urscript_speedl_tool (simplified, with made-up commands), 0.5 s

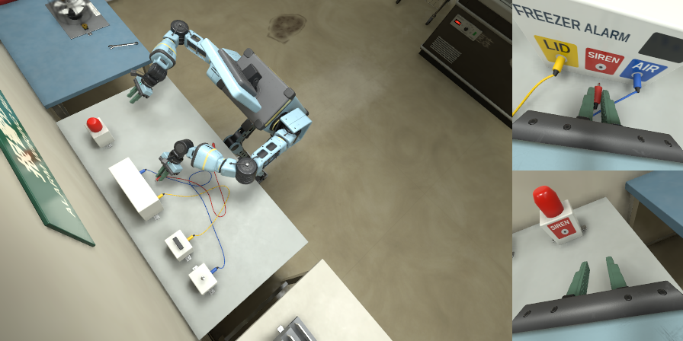R -491 1258 968, -70 62 -36, -47 -1 88, 32. L -295 1306 548, -57 68 -47, -63 1 78, 13. Base. Camera 2186, 12 90 42, 99 -13 0

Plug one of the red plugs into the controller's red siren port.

right: speedl(in_tool([0.000, 0.000, 0.000, 0.00, 0.00, 0.00]), a=5)
right: rq_move(182)
left: speedl(in_tool([0.016, -0.001, 0.019, 0.02, 0.00, -0.01]), a=5)
left: rq_move(255)
set_base([0.000, 0.000, 0.000])
